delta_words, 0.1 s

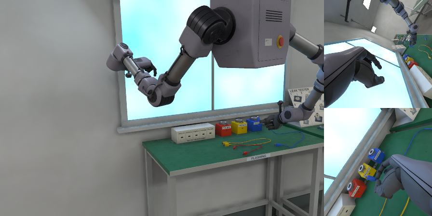R 552 450 1613, -84 31 44, 53 35 77, 0, tips 15 39 109, 21 53 110, 5 45 63, -12 43 56, -28 40 51. L -63 142 1492, 34 69 64, -82 55 -16, 11, tips 15 -28 125, 22 -65 126, 5 -43 74, -11 -40 66, -27 -37 60. Base. Camera 555, -1 21 98, 100 4 0

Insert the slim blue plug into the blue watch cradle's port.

R left 3 down 6 near 2 tipaway 1 ccw 7 tipright 8t502513492i499488493m500500500r500500501l500500500 L right 0 close 1t501500499i500500500m500500500r500500499l500500500 B500500500
